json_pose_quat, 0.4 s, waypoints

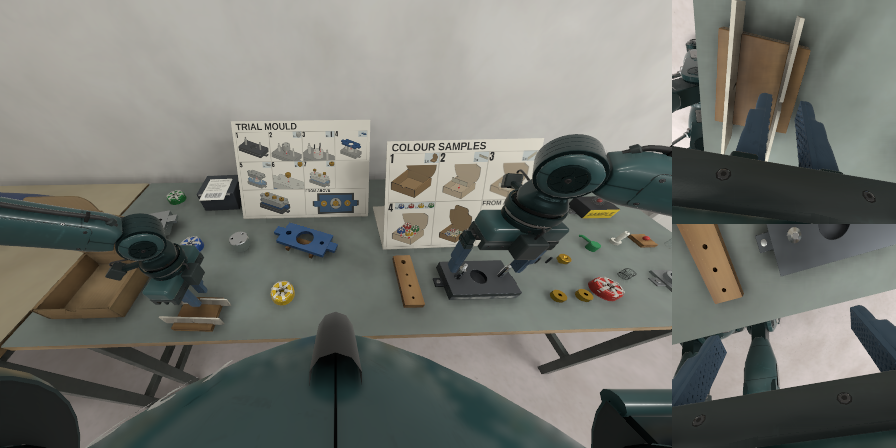R 347 -282 178, -1 -1 -100, -1 -100 1, 110. L 352 319 46, 1 0 -100, 100 -3 1, 22. Base. Head 0 46. Camera 110 0 533, 70 0 -72, 0 -100 0
{"right": {"position": [0.347, -0.282, 0.178], "rotation": [0.003, 1.000, -0.003, -0.004], "gripper": 0.110}, "left": {"position": [0.352, 0.319, 0.046], "rotation": [0.002, 0.718, 0.696, 0.002], "gripper": 0.022}, "base": [0.000, 0.000, 0.000], "head": [-0.001, 0.801]}

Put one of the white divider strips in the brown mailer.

{"left": {"rotation": [0.003, 0.718, 0.696, 0.002], "gripper": 0.015}}
